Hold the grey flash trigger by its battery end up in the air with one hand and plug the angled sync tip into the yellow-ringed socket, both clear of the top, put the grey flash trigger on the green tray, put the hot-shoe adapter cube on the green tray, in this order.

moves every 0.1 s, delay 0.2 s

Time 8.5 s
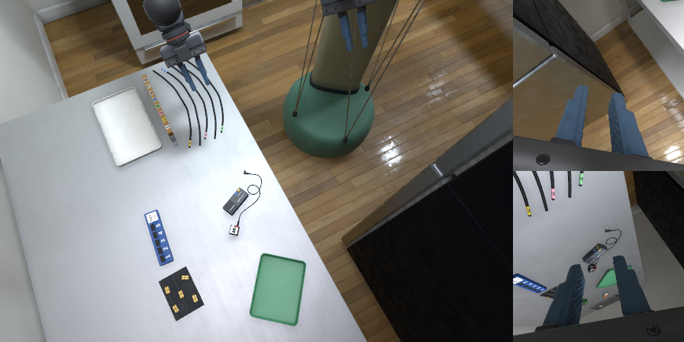C569 R461702390536578449592481535031e408633537 L552653383528572436416550519022e626523401

R519518481504484509500 L487511505504509502500
R519520478505484510500 L485513505505510502500
R521522475505481512500 L483515505505511502500
R524524472506479514500 L482517506506512502500
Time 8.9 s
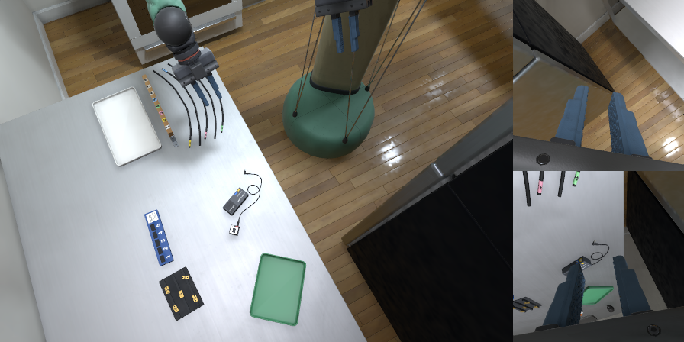C569 R468710382537584461583489554031e413662525 L547658384519576437418547532022e625527397

R526526469506477515500 L481519506507513503500e493520485
R528528466506475516500 L479520507507514503500
R529530464506473517500 L478521508507516503500
R528530463506473517500 L477521509508516503500
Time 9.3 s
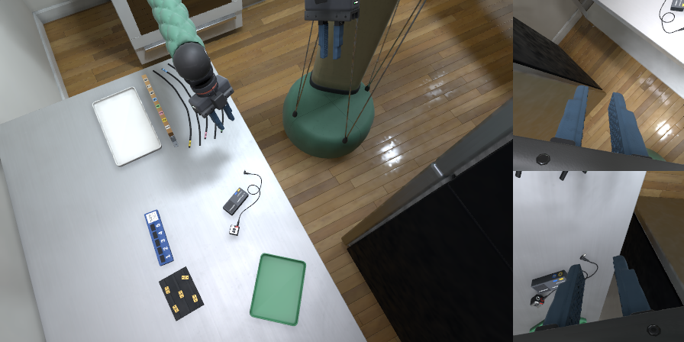C569 R479722369529594480562498579031e423680499 L538666386505582442424541551022e624534392

R528528464505474516500 L477521509508516503500
R525525467504477515500 L479520508507514503500
R521522471503480513500 L481517509506513503500e496525485
R516517477503484510500 L485513507505511503500e498521488
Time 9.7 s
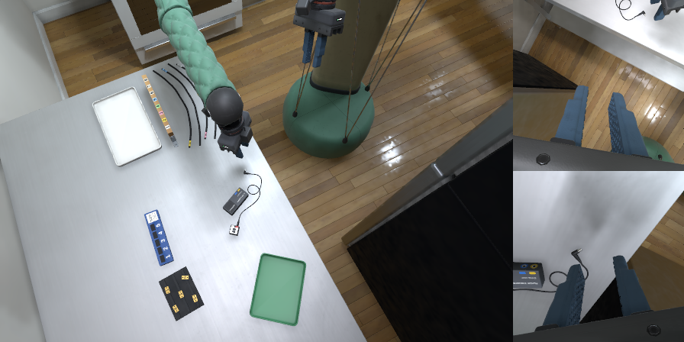C569 R490734354512599495529501596031e435687473 L528675389491587452436532570022e623543385

R511511485502489507500 L489509506504508502500e499517490
R507506492501493505500 L494505504503505501500
R504502496 L497502504
R503500499500499501500
